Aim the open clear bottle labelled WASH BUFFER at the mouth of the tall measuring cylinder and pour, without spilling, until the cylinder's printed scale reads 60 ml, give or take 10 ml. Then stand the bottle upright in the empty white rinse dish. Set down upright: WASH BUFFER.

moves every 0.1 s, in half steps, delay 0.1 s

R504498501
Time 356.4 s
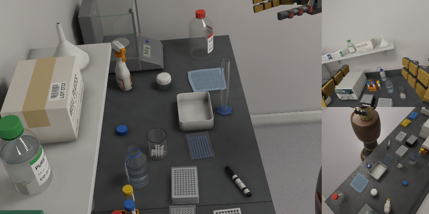C541 R557643506405508470473526593132e649585441

R496506497
R483522493502500498500
R468544486503502496500
R457560481503504493497
R447574478504504491500
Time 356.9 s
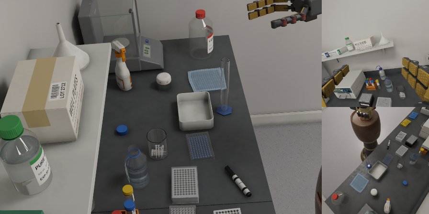C541 R551651503405511471474525593130e650585444

R442584474507504487500
R438590474509506485500
R436590473509508483497
R436590473509508483500
R436590473512508482500
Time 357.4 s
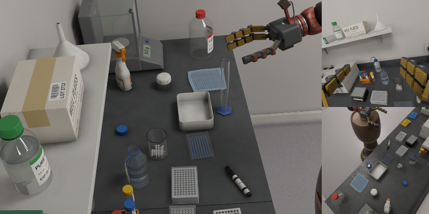C541 R534674496406524476481521596126e646586453

R436592473512508482500
R436592473512508482497
R436590475512508482500
R436590475512508480500
R434590475510508482500
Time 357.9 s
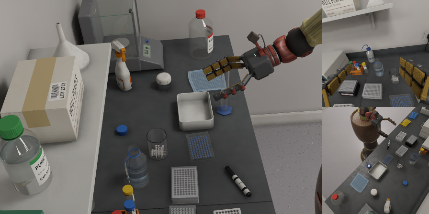C541 R517698490410541485490513599123e634589462

R434590473510508482497
R434590475510508482500
R434586475511506484500
R433586477511506486500
R431586476509506487497
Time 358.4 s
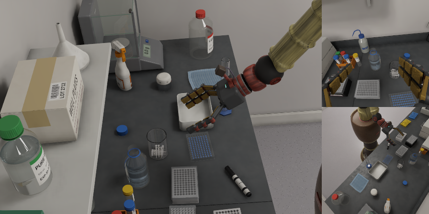C541 R499721484417555494496505600120e613598467

R431586478507506487500
R429586480506504489500
R432578483505504493500
R438570486503502496497
R449552492
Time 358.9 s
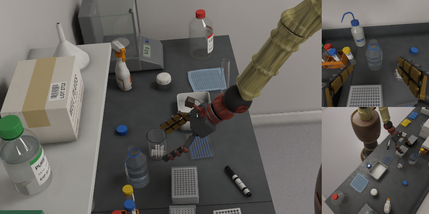C541 R481743479422562499499500600115e591612467

R460538496
R474518499
R490506500
hold
hold
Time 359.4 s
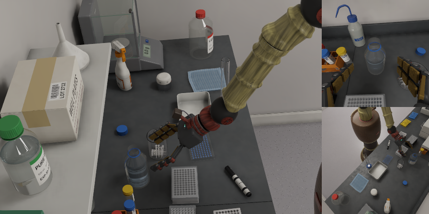C541 R475749478421562499499500600114e584617467

hold
hold
R502496500
R502494500
hold
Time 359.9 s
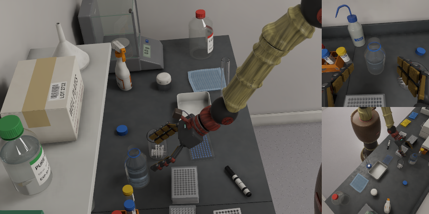C541 R474748478421562499499500600114e584617467

hold
hold
R490506500
R478516500
R464530499
R455534499500500502495
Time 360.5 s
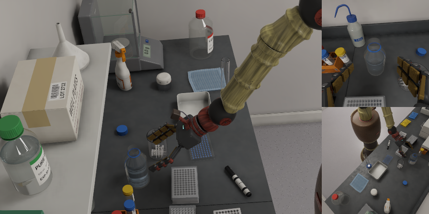C541 R471751478422562499499500600114e580621468

R447540498
R445540498500500500491
R451536499
R461528501502500500486
R475520501
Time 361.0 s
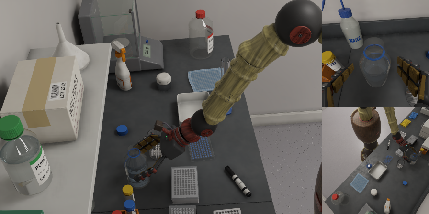C541 R457762478422562499499500600114e569632468

R484512501
R492504500500500502500
R498500500
hold
R504496499500500500462
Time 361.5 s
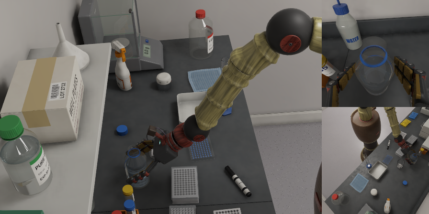C541 R454765478421561499499500600100e567635468

hold
R502496500
hold
hold
hold
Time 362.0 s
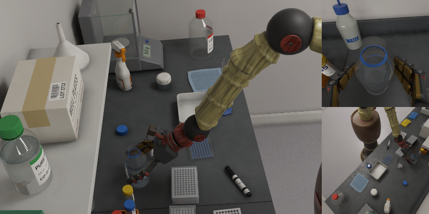C541 R454765478421562499499500600093e567635468

hold
hold
hold
hold
hold
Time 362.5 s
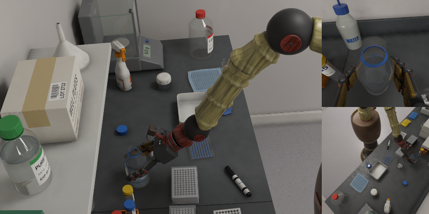C541 R454765478421562499499500600072e567635468

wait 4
R504496499
hold
hold
hold
R502484498
R502470500
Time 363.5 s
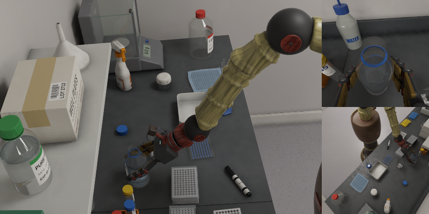C541 R454765478421562499499500600071e567634468

R500450500
R502436500
R504420501
R506412503
R507410505
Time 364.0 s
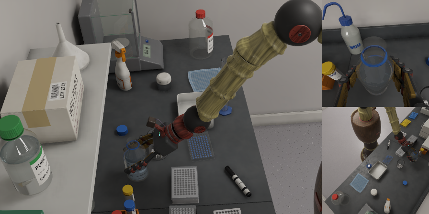C541 R454751478421561499499500600071e574624467

R509414508
R509426508
R509440508
R507466503
hold
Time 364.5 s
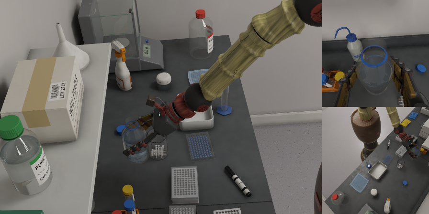C541 R456734480421562500499500600071e582614467

hold
hold
R515480509496504499500
R528464522492508500500
R542454537486514499500
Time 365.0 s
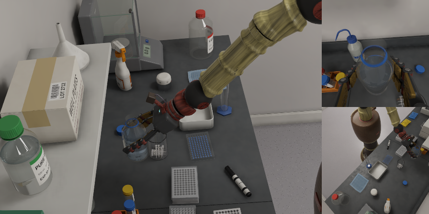C541 R458732481421562500501502600071e585611467

R554458547480518498500
R561462555476524499500
R562470557474528499500
R562474557472528499500
R562480557472528499500
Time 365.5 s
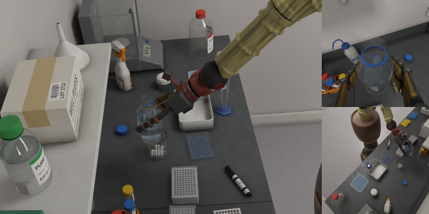C541 R471723494422562503520521596071e595602471

R560484557472528499500
R561486555472530499500
R559486552470530498500
R559488552472528499500
R557492552472528499500
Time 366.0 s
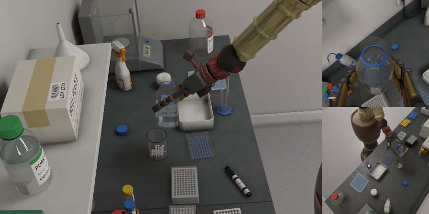C541 R486720508424564506543543579071e603596475

R559494552472528499500
R559494552472528499500
R559494554472528499500
R561496555472528499500
R563500555472528499500
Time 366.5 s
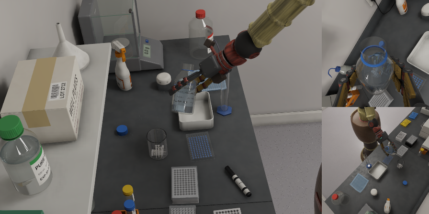C541 R501719522426567508560560553071e609592479

R566502560472528499500
R565502562472528499500
R560504557476526497500
R552506549480522498500
R537508538486514499500
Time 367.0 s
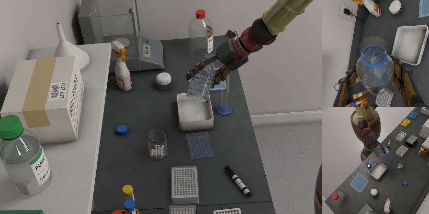C541 R516721537429570509570568522071e614591486

R526506525490510500500
R514502513
hold
hold
hold
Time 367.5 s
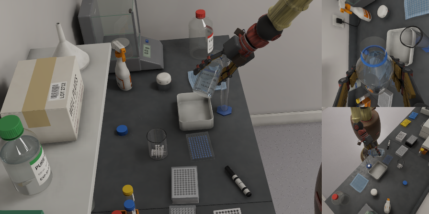C541 R520723542430571509571569514071e614592488

hold
hold
R503496496
hold
hold
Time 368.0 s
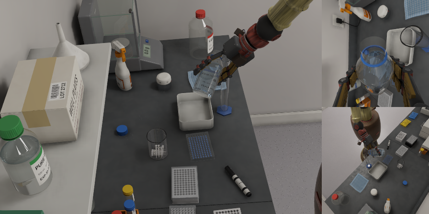C541 R520723542430571510571569514071e614592488

hold
R505494497496500501500
R507494497494502501500
R509494496490502500500
R509496494485502501500
R513498494484504501500
